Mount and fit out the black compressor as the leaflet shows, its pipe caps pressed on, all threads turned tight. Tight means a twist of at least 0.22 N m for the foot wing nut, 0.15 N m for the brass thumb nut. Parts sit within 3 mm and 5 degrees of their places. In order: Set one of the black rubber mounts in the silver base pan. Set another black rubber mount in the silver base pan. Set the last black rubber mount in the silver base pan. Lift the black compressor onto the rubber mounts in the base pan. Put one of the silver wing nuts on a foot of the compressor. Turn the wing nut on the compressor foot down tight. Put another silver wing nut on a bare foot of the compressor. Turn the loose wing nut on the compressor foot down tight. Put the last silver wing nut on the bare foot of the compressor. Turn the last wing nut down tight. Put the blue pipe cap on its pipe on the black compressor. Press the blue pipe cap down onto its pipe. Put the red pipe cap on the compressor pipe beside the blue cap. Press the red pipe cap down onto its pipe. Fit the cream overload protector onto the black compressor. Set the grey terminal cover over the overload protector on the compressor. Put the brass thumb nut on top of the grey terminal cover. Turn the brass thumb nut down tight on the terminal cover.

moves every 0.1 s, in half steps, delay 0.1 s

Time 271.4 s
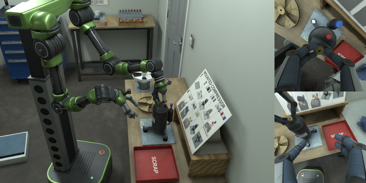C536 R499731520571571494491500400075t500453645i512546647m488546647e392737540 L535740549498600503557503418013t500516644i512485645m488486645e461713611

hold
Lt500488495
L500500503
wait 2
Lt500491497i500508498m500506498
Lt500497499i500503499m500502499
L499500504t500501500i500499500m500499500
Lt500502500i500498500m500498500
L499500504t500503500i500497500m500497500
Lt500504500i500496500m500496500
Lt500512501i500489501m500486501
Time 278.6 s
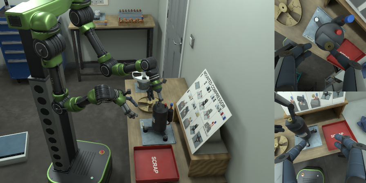C536 R499731520571571494491500400075t500453645i512546647m488546647e392737540 L527740553501600500557500417049t500536646i512470646m488469646e454720616

L506500552t500497500
L526500546t500496500
L532500533
hold
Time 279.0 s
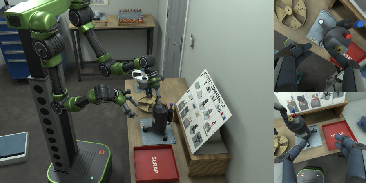C536 R499731520571570494491500400075t500453645i512546647m488546647e392737540 L528740560501600500556500417044t500530646i512470646m488469646e454722619

Lt500501500
L499496501t500501500
hold
hold
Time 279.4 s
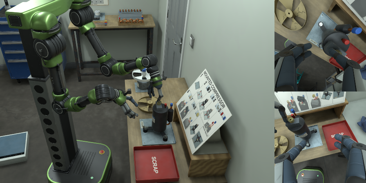C536 R499731520571571494491500400075t500453645i512546647m488546647e392737540 L530740561500600500557500417045t500531646i512470646m488469646e455721620

hold
L510500501
L520500499
L527500495t500501500
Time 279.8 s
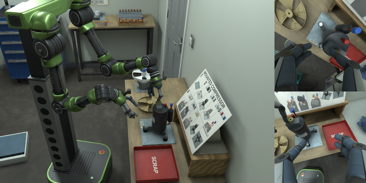C536 R499731520571571494491500400075t500453645i512546647m488546647e393737540 L531740561500600500557500418044t500530646i512470646m488469646e456720619

L524500486
L519498471
L508498456
L488498451
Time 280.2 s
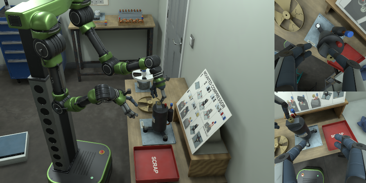C536 R499731520571571494491500400075t500453645i512546647m488546647e393737540 L535740558500600500557500418044t500530645i512470646m488469646e458718618

L467498456t500502500
L448498477t500501500
L441500502
L453500530
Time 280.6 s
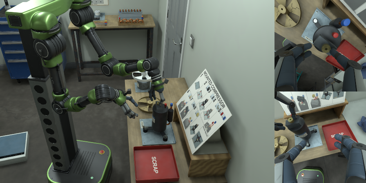C536 R499731520571571494491500400075t500453645i512546647m488546647e392737540 L529740552501600500557500418048t500535646i512470646m488469646e456719615

L474500549
L505498556t500498499
L527500550t500495499i500504500m500503500
L538500524t500495500m500504500
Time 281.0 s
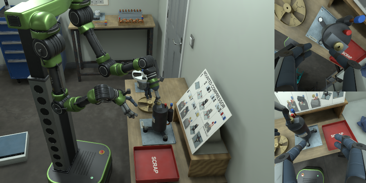C536 R498731520571570494491500400075t500453645i512546647m488546647e392737540 L527740560501600500556500417043t500530645i512470646m488470646e454722619

L531500496t500496500i500504500m500504500
L520500472501500501500t500496500i500504500m500504500
L516500463t500498501i500504501m500504501
L517500455501500501500t500500501i500502500m500502500
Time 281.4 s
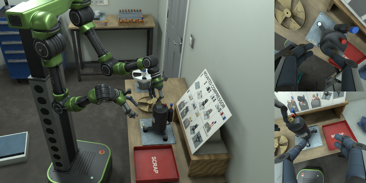C536 R499731521571571494491500400075t500453645i512546647m488546647e393737540 L532740559500600501556501417028t500520643i512475646m488474646e456720618

L518500451t500496499i500509498m500509498
L518502451501500501500t500514504i500501500m500502500
L515502454t500522507
L508498461t500531510
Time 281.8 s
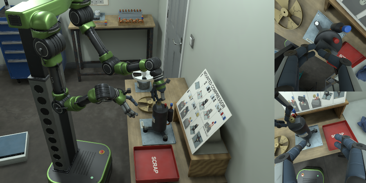C536 R499731521571571493491500400075t500453645i512546647m488546647e393737540 L535741554498600503557504418004t500500636i512479646m488479646e460715614

Lt500539511
Lt500545511m500499500
Lt500551511
Lt500556510
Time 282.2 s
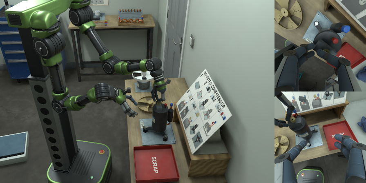C536 R499730522571570493491500400075t500453645i512546647m488546647e393737540 L535741554498600503557504418005t500500636i512477647m488477647e461714613

Lt500557510
hold
hold
Lt500521511i500505500m500505500
Lt500513509
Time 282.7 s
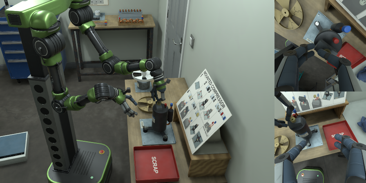C536 R498730522571570493491500400075t500453645i512546647m488546647e393737540 L534741554498600504557504418007t500501637i512477647m488477647e461714613

Lt500511508i500505500m500505500
Lt500511509i500505500m500505500
Lt500513510i500505500m500505500
Li500505500m500505500
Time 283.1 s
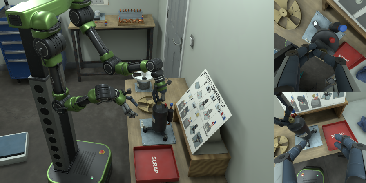C536 R499731520571571493491500400075t500453645i512546647m488546647e393737540 L536741552499600503557504418000t500490636i512483647m488483647e461714612

Li500506500m500505500
L498500485t500516509m500506500
L500506492500506500500i500507499m500506499
L498506493499520499500i500508499m500508499
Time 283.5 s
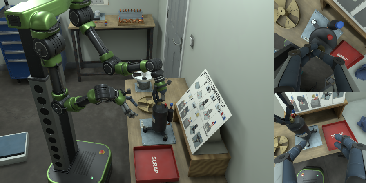C536 R499731520571570493491500400075t500453645i512546647m488546647e393737540 L535740550499600503556503417000t500490638i512486648m488485648e461713612

L498506493499534499500i500508499m500502499
L500506494499544499500i500509499
L501506493500548500500t500511506i500506497m500505498
L500508494499548501500t500505504i500510495m500511496
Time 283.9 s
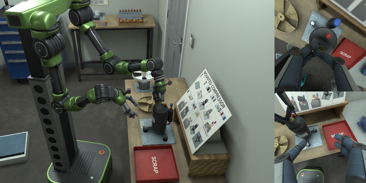C536 R499731521571570493491500400075t500453645i512546647m488546647e393737540 L535740550500600503540503408000t500491638i512488649m488486648e463712612

L498506493499548501500t500500501i500515493m500515494
L498506493497550500500t500498499i500517492m500517493
L497506494499550499500
L498506496499550499500t500499500
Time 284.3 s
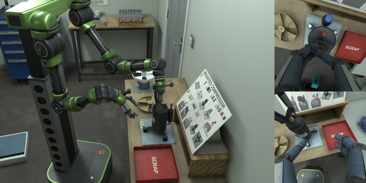C536 R499731520571571493491500400075t500453645i512546647m488546647e393737540 L535740550500600503513503401000t500490638i512488648m488488647e466710612

L497506494500548500500i500516493
L498506493499548501500
L498506493499548501500
L497506494499550501500
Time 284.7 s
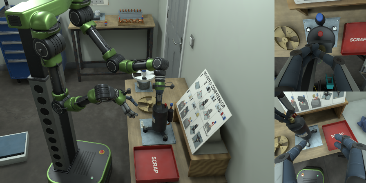C536 R499731521571571493491500400075t500453645i512546647m488546647e393737540 L535740550501600503486503401000t500490637i512489647m488489647e468708611

L497504494500544500500
L498504493500530500500
hold
hold
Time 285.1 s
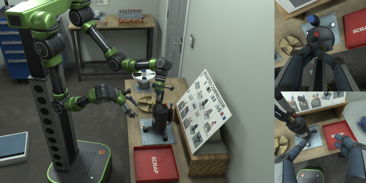C536 R499731521571571493491500400075t500453645i512546647m488546647e393737540 L535740550502600503465504407000t500490638i512489647m488490647e471705610

L497504492497502500500
hold
hold
L497504492500514500500
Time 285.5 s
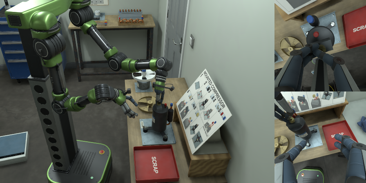C536 R499731521571571493491500400075t500453645i512546647m488546647e393737540 L535740550502600503464503407000t500490638i512489647m488490647e471705611

L497504492500526500500
L497504492500536500500
L497504492497538500500
L497504492499540501500
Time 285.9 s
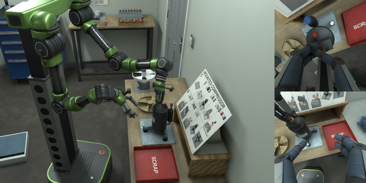C536 R499731521571571493491500400075t500453645i512546647m488546647e393737540 L535740551502600503452504412000t500490638i512488648m488490647e472703610

L497504492499538501500
L495504490500528500500m500513494
hold
hold
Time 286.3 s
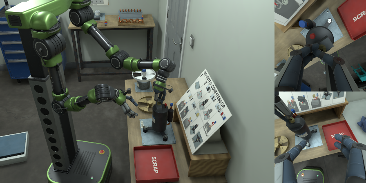C536 R499731521571571493491500400075t500453645i512546647m488546647e393737540 L535740551502600503436504423000t500490638i512488648m488491646e474700608

hold
hold
Lt500507503i500510495m500506496
Lt500522507i500498498m500495499
Lt500531508i500490499m500487500
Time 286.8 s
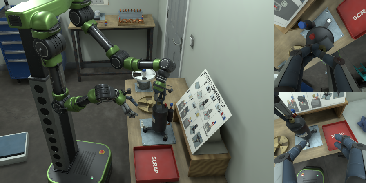C536 R499731521571571493491500400075t500453645i512546647m488546647e393737540 L536740551503600503436504424000t500492637i512488647m488490646e474700608

Lt500532509i500489500m500487501
L491508495t500536508
Lt500533506
Lt500532506
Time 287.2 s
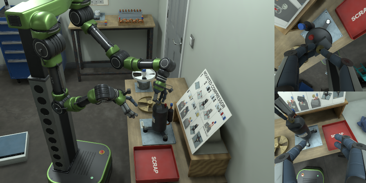C536 R499731520571570493491500400075t500453645i512546647m488546647e392737540 L535739549503600502435503424026t500521644i512478647m488478647e474700608

L496510499t500516503i500497500m500497500
L499488501t500496500i500498500
L497476503t500490499
L496466504t500491499
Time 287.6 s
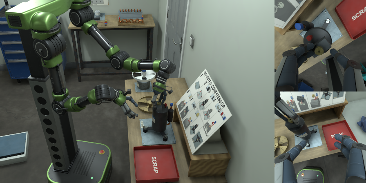C536 R499731520571571494491500400075t500453645i512546647m488546647e392737540 L535739549502600502435503424039t500531646i512475647m488475647e474700608

L497462503
L497466503
L499474501t500499500
hold
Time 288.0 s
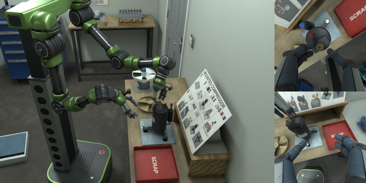C536 R499731520571571494491500400075t500453645i512546647m488546647e392737540 L535734549502600502435503424035t500527645i512475647m488475647e475699608

L499492501
L497496503
hold
hold
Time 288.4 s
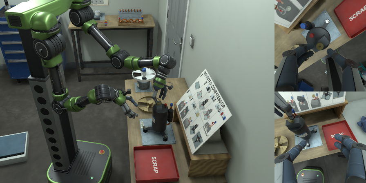C536 R499731520571571494491500400075t500453645i512546647m488546647e392737540 L535733549502600502435503424034t500526645i512475647m488475647e475699607

hold
L499500501500494500500
L499500501500486500500
L499502501500480500500
L497502503500476500500
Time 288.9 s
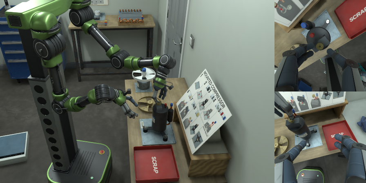C536 R499731520571571494491500400075t500453645i512546647m488546647e392737540 L535733549502600503440503420034t500526645i512475647m488475647e474699608

L497502503499474501500
L497502503497472500500
L497502503499472499500
L499502501500472500500
